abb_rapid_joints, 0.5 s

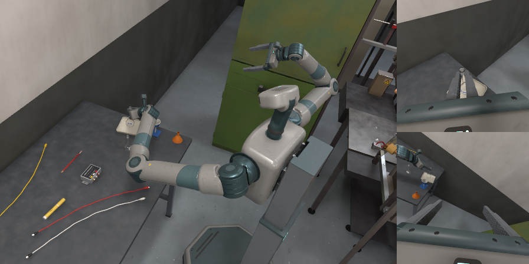R joints 95 97 -41 136 -86 80 9, 438 -449 500, 85 8 -52, 34 -84 43, 128. L joints 66 17 -69 82 -158 57 53, 867 -1 142, 81 -25 -53, -29 -96 1, 13. Torso joints 690. Base. Camera -199 1016 1335, 38 -64 -67, -78 -60 14
T_ROB_R: MoveAbsJ [94.8,96.6,-40.7,136.3,-86.1,80.2,8.7], vmax, fine, tool0;
T_ROB_R: g_MoveTo 128.0;
T_ROB_L: MoveAbsJ [65.7,17.1,-69.5,82.3,-157.9,56.9,52.6], vmax, fine, tool0;
T_ROB_L: g_MoveTo 13.1;
Set_torso [689.5];
Set_base [0.0,0.0,0.0];

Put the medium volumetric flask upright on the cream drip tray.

T_ROB_L: MoveAbsJ [64.6,17.0,-69.6,81.6,-159.0,55.8,52.8], vmax, fine, tool0;
T_ROB_L: g_MoveTo 10.0;
Set_base [0.0,-0.1,0.0];
